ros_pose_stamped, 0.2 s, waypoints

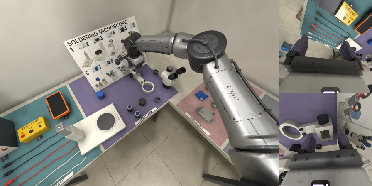R 681 -207 78, 0 -1 -100, 97 25 0, 64. L 460 459 254, 0 0 -100, 56 -83 0, 94. Base. Camera 222 -29 575, 48 -22 -85, -42 -91 0
right_pose: {position: {x: 0.6811, y: -0.2066, z: 0.0783}, orientation: {x: 0.614, y: 0.789, z: -0.002, w: 0.002}}
right_gripper: {position: 0.0640}
left_pose: {position: {x: 0.4601, y: 0.4592, z: 0.2538}, orientation: {x: -0.956, y: -0.294, z: 0.001, w: 0.000}}
left_gripper: {position: 0.0940}
base: {forward: 0.0000, left: 0.0000, turn_left: 0.000}

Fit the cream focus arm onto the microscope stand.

right_pose: {position: {x: 0.6805, y: -0.2065, z: 0.0625}, orientation: {x: 0.614, y: 0.789, z: -0.002, w: 0.002}}
left_pose: {position: {x: 0.4598, y: 0.4591, z: 0.2540}, orientation: {x: -0.956, y: -0.293, z: 0.002, w: 0.000}}
base: {forward: -0.0001, left: 0.0000, turn_left: 0.000}
